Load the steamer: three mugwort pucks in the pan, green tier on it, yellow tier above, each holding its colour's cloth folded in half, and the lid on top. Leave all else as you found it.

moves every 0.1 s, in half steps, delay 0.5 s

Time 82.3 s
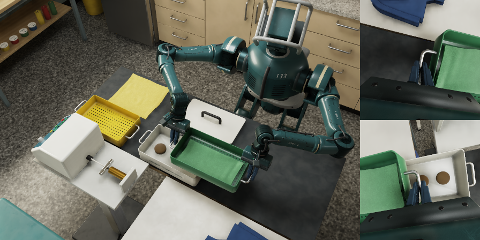C551 R466822483483594471414501552008e464771575 L546821434483594471415501553007e625785446

R426512544 L430514545
R446510531 L450510532
R471506518 L475508516
hold
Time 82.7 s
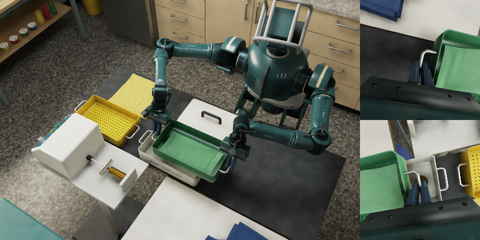C551 R446822496483594471415501552008e463773588 L526821446483594472415501553007e605783452

hold
L503498500
R497500500502506501500 L503500500500502500500
R500508500 L501508496
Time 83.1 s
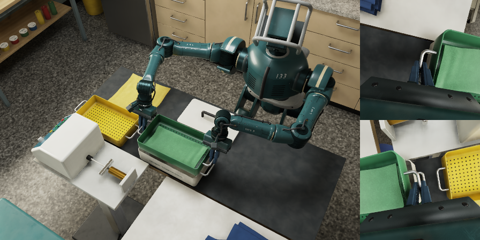C551 R433824504483594471415501552008e463776592 L513823454483594471415501553007e595784458

R503516500499508502500 L498516493499504502500
R502518501 L499518494
R500516500 L500516500
R498514499 L500516500
R500512497 L501514498
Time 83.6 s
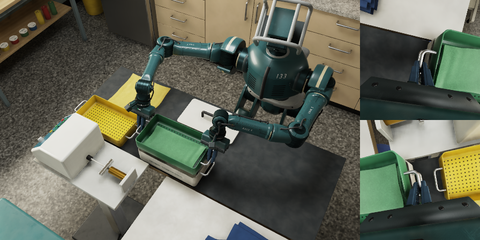C551 R432825504482594471415500552008e463777592 L512824455482594472416500554007e594785458

R501506498 L503508500
hold
hold
hold
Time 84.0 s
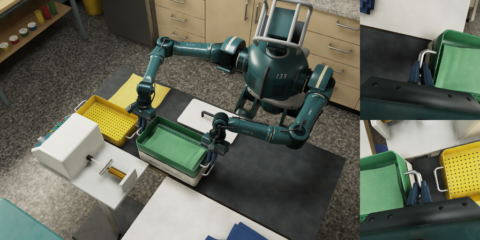C551 R432829505482594471416500554008e463778593 L511828454482594471416500555007e594787458

R498500499500504500512 L500502500498500499512
hold
L500500500499500502500
hold
R502500497
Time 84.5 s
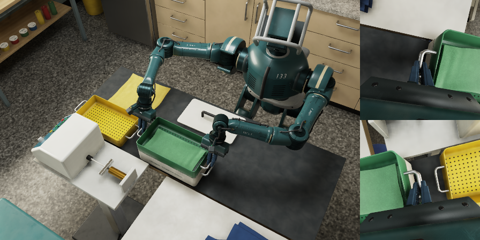C551 R432830505482594471416500554008e463778593 L511829454481594472417500555007e594788458

hold
hold
hold
R507472508 L505474509
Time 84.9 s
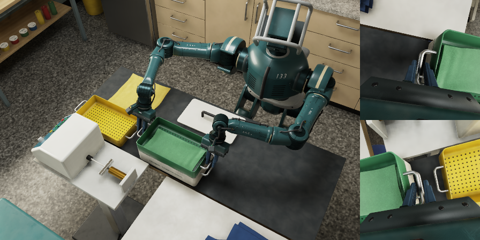C551 R432830505481594471417500555020e463778593 L511829454481594471416500555019e594788458

R512446517 L512446517
R519428525 L519430525e501460498
R526430525500502500500 L521432529500502497500e503460500
R534450521501514498500 L521454531501514496500e508476496
R542476517502528494536 L520482533502528494537e513490493
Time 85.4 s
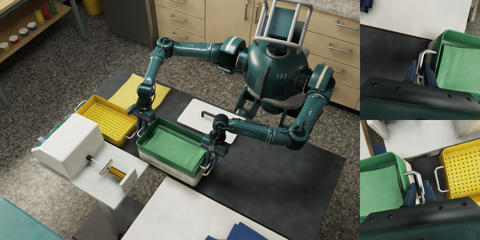C551 R432830505481594471417500555020e463778593 L511829454481594471416500555019e595788458

R549494515503534490500 L521502531502536491500
R553500516503536490500 L523508533503536490500
R556500516503536490500 L523510535503536490500
R556502513502536491500 L523510535503536490500
